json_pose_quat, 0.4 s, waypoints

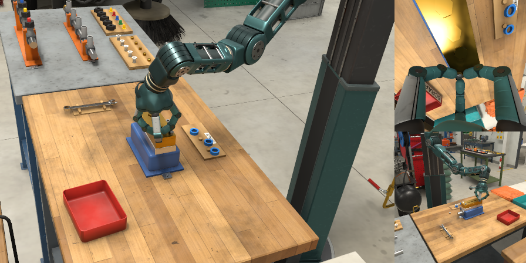R 515 315 115, -15 1 -99, -84 52 13, 15, tips 0 -16 136, 14 8 135, -13 8 136. Base. Camera 583 1320 807, -14 -82 -55, -99 11 9
{"arm": {"position": [0.515, 0.315, 0.115], "rotation": [0.063, 0.487, -0.870, -0.038], "gripper": 0.015, "thumb": [0.000, -0.016, 0.136], "index": [0.014, 0.008, 0.135], "middle": [-0.013, 0.008, 0.136]}, "base": [0.000, 0.000, 0.000]}

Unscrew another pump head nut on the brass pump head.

{"arm": {"position": [0.516, 0.315, 0.115], "rotation": [0.037, 0.046, -0.997, -0.058], "thumb": [0.000, -0.016, 0.137], "middle": [-0.014, 0.008, 0.136]}, "base": [0.000, 0.000, -0.001]}
